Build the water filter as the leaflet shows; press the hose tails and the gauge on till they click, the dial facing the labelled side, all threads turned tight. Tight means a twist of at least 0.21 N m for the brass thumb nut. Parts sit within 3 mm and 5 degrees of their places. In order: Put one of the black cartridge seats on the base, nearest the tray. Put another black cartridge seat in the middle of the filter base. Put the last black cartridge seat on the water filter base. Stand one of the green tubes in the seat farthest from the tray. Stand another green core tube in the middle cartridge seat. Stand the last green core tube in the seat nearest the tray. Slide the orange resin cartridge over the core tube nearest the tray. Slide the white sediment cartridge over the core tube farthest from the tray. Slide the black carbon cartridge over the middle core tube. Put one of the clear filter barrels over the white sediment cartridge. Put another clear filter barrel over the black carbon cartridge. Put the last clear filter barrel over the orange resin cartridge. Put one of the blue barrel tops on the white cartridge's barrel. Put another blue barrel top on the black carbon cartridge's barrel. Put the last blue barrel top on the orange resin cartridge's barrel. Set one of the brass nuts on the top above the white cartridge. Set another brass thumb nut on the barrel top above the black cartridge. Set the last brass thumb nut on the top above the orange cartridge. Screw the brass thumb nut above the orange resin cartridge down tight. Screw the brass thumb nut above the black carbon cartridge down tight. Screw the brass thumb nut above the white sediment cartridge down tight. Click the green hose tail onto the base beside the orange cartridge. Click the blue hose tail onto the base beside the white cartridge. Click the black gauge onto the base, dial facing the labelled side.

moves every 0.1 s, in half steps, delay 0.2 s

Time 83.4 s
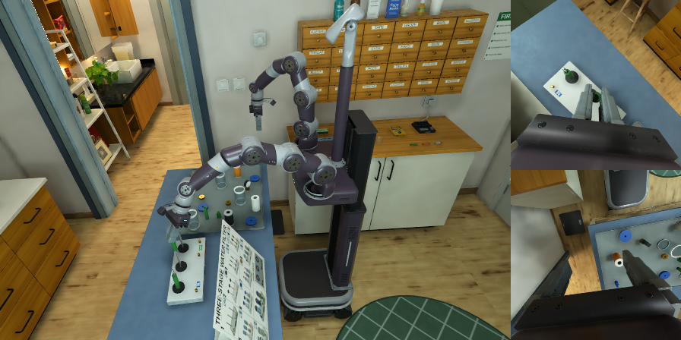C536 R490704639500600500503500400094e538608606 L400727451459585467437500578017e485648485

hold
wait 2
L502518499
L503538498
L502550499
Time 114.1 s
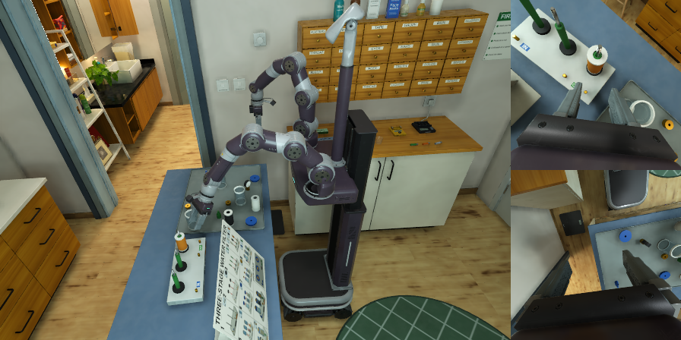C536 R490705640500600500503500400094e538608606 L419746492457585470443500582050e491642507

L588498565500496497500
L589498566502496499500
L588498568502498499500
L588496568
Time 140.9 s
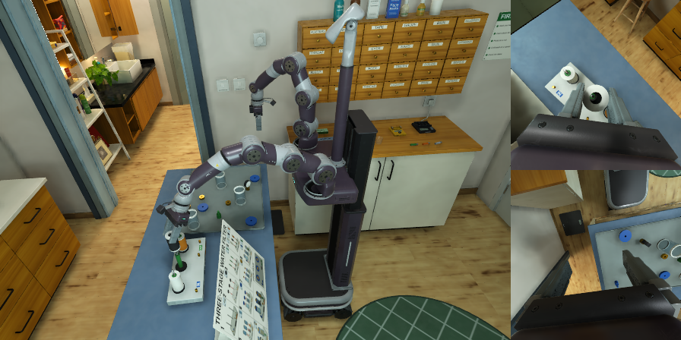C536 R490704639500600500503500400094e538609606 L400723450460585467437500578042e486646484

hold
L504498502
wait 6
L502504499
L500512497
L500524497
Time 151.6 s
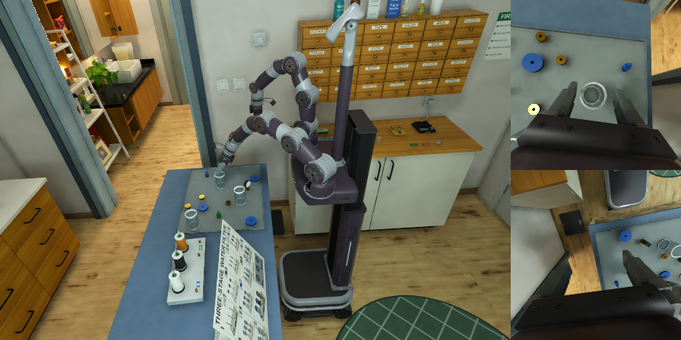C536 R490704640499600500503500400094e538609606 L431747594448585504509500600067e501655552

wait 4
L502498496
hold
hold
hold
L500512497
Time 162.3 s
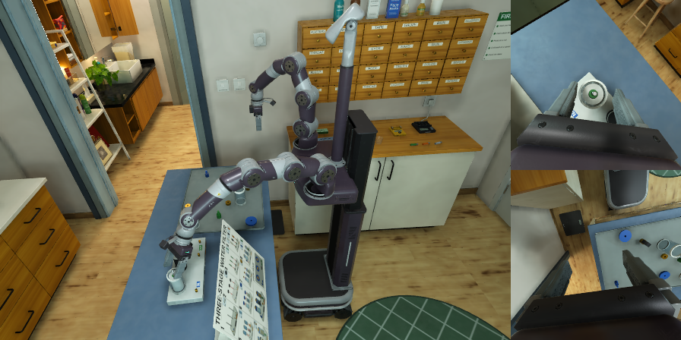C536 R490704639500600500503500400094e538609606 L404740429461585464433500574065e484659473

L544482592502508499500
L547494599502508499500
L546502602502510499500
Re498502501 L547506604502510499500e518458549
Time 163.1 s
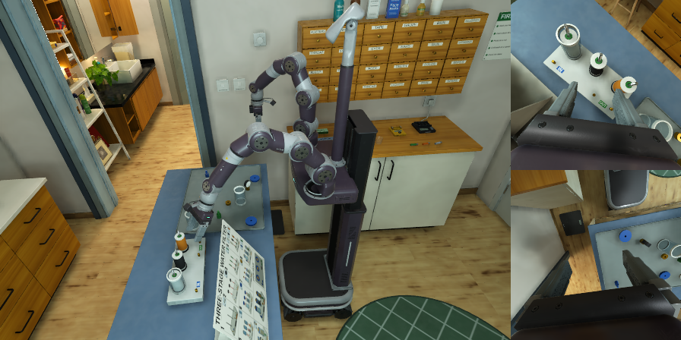C536 R490704639500600500503500400094e538609606 L421735469456585471445500583065e495636493

L548506606502516499500
L548506606502518499500
L547506604502518499500
L547506604502520499500
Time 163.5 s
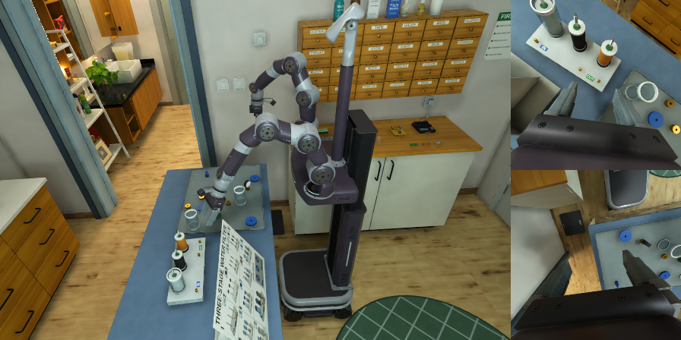C536 R490704640500600500503500400094e538609606 L431736492453585476455500589065e503633504

L549506603502520499500
L547506604502520499500
L548504606502522499500
L547504604502524499500
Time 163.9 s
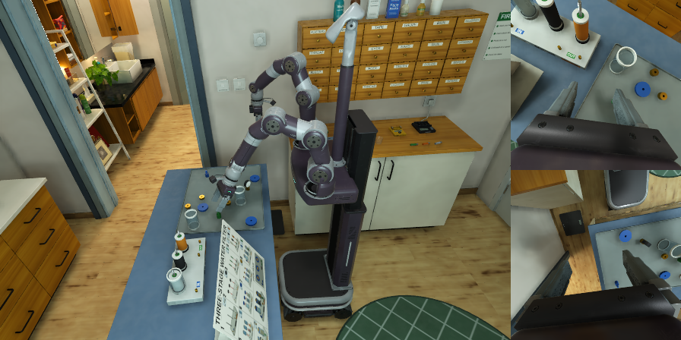C536 R490704640500600500503500400094e538609606 L441737515450585483468500595065e510632513

L548506606502524499500
L548506606502524499500
L546504602502524499500
L545504598502524499500
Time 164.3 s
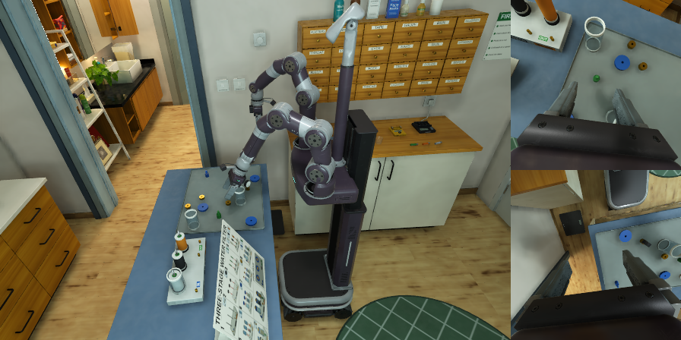C536 R490704640500600500503500400094e538609606 L452738540448585493487501599065e517632522

L539512583502522499500
L530524562502516499500
L518532539502510499500
L510534517
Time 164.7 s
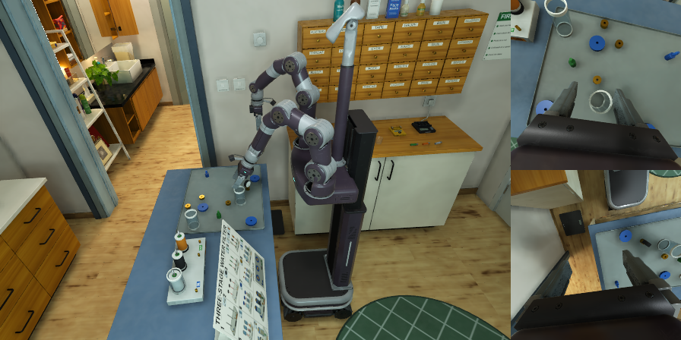C536 R490704640499600500503500400094e538609606 L459742556447585500501501600065e520634530

L505526504
L503512500
hold
hold
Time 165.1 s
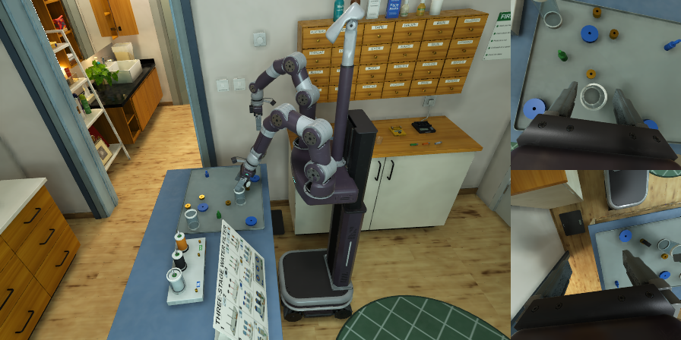C536 R490705640499600500503500400094e538609606 L460747557448585501502500600065e519639532

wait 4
L499498496
hold
hold
hold
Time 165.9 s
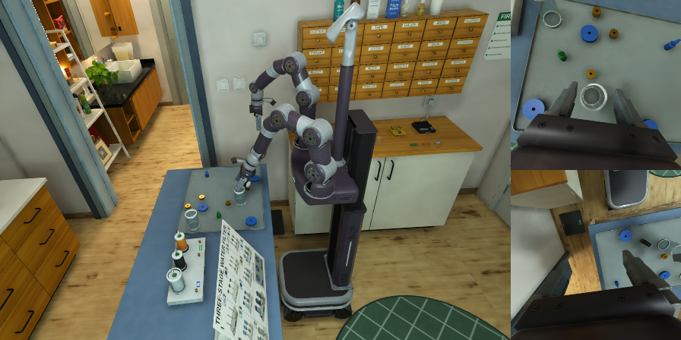C536 R490705640499600500503500400094e538609606 L459747557448585501502500600065e519639532

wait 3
L505514497
L505530497
L503538498
L503540498
L503534498
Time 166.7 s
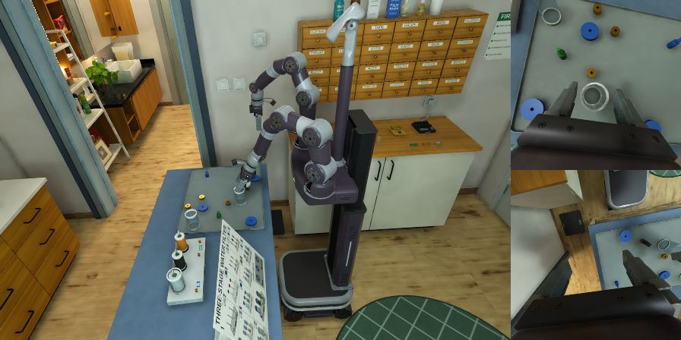C536 R490704640499600500503500400094e538609606 L460752557448585501502500600065e518643533

L502522499
L500510497
L502502496
hold
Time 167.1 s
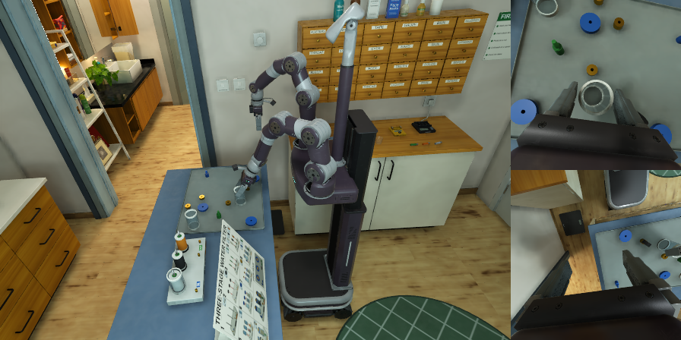C536 R490705640499600500503500400094e538609606 L460758557448585500502500600065e517648533

L502498499500500500494
hold
L502500499500500500494
hold
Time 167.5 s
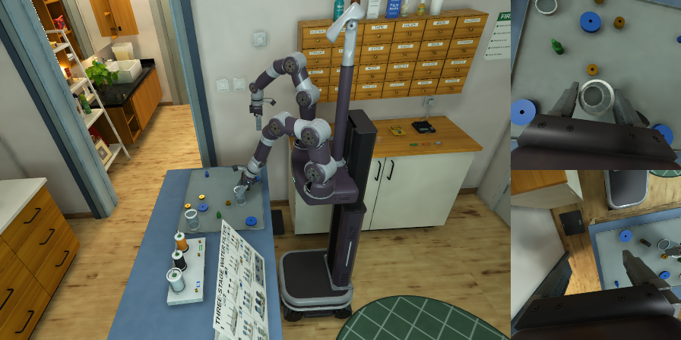C536 R490704640499600500503500400094e538609606 L460758557448585501502500600059e517648534

L502498499501500502494
hold
hold
hold
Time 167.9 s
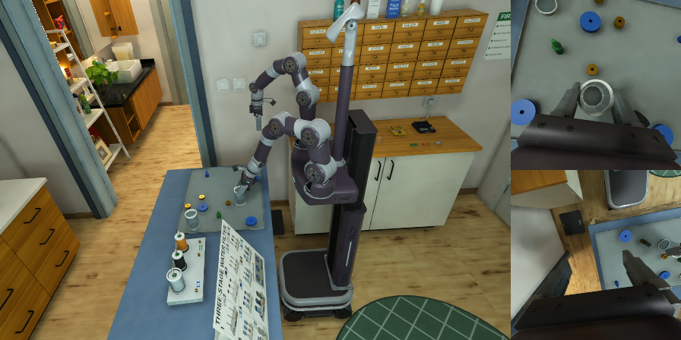C536 R490705640499600500503500400094e538609606 L460758557447585501502500600056e517648533

L499478491
L494458482500498500500
L483454463500492500500
L471460442500486500500
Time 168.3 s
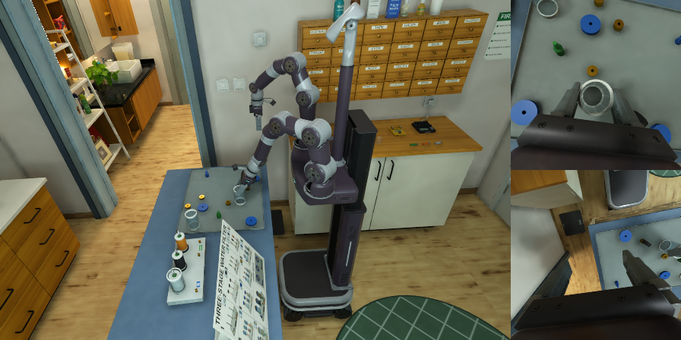C536 R490705640500600500503500400094e538609606 L459754556447585501501500600056e518645532

L458464424500480500500
L453466413500478500500
L451466407500476500500
L453466406497476500500
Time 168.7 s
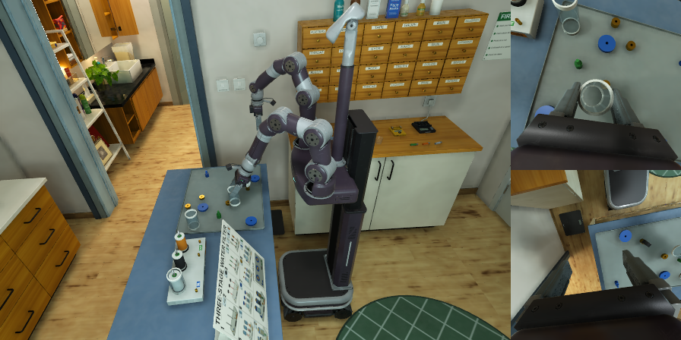C536 R490705640499600500503500400094e538609606 L450745538448585494487499599056e514638524

L453466406497478500500
L451466407498478501500
L451464407498478501500
L451464407498480501500
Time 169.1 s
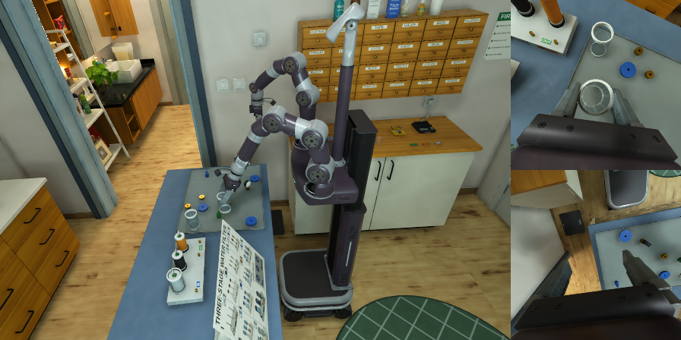C536 R490705640499600500503500400094e538609606 L440739521450586486473500596056e508633516

L451464407498482501500
L451464407498482501500
L452464409498482501500
L452464409498482501500
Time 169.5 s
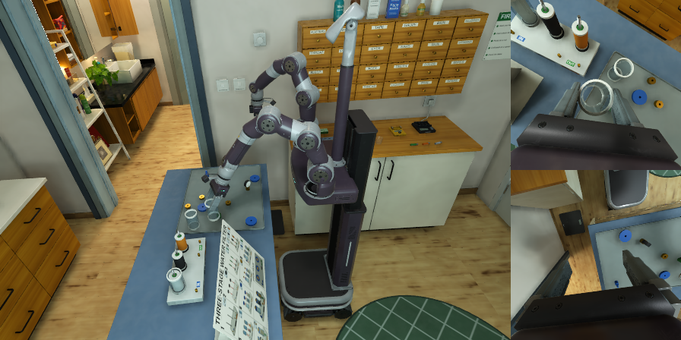C536 R490704640499600500503500400094e538609606 L429732502453586479460500591056e502630508

L452464409501484502500
L452464409501486502500
L450462410498486501500
L452462412498488501500
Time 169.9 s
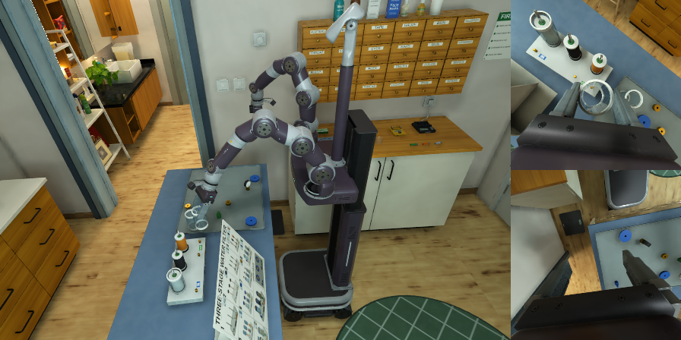C536 R490704640499600500503500400094e538609606 L417724480456586473448500585056e498630499

L452464412498488501500
L452464412498488501500
L456468418498490501500
L462474429500492503500
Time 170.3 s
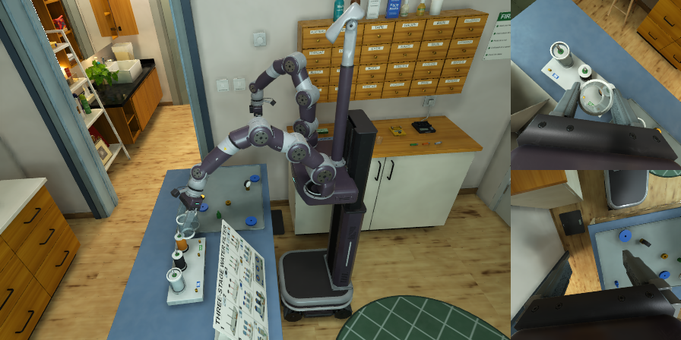C536 R490704640499600500503500400094e538609606 L406717461459586469441500580056e492635491

L473490448500494503500
L482508464498496501500
L489518481
L497522492
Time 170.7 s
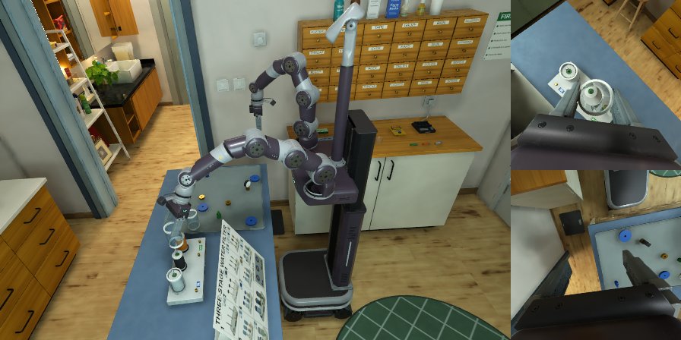C536 R490704639499600500503500400094e538609606 L401716451460586468438500578056e488642485

L502514499
hold
hold
hold
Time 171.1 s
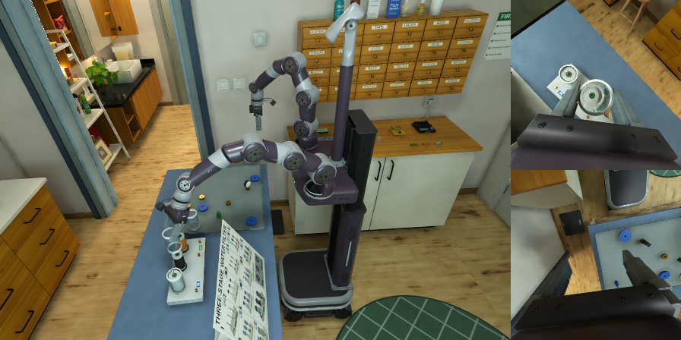C536 R490704639499600500503500400094e538609606 L400720450459585467438500578056e487644485

hold
hold
hold
L502496503
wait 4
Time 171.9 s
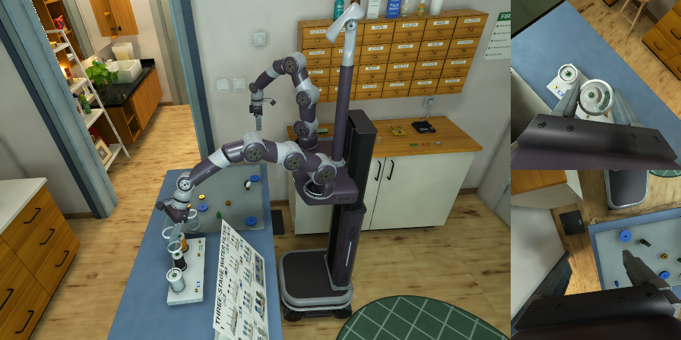C536 R490704639500600500503500400094e538609606 L400720451459585467438500578056e487644485

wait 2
L502520499
L502542496
L500552497
L502552499
L503556500
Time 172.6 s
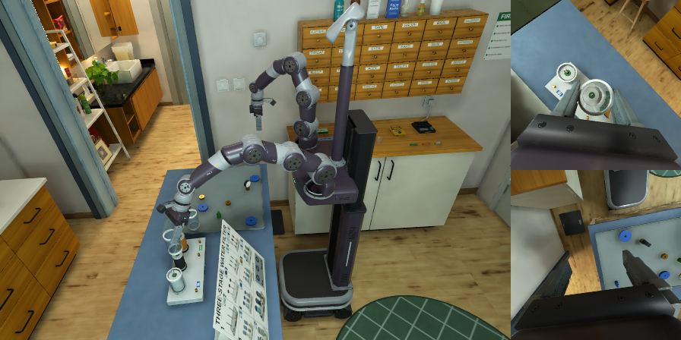C536 R490704639499600500503500400094e538609606 L400726450459585467437500578056e485648484

L503554500
L503554500
L503552500
L503546500
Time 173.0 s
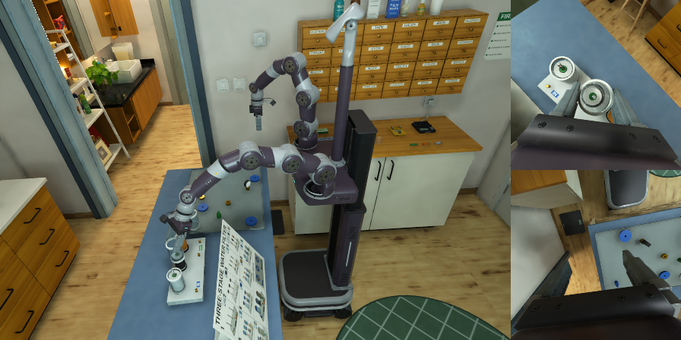C536 R490704639499600500503500400094e538609606 L400738450460585467437500578056e482655484

L501534502
L503518500
L503504500
hold
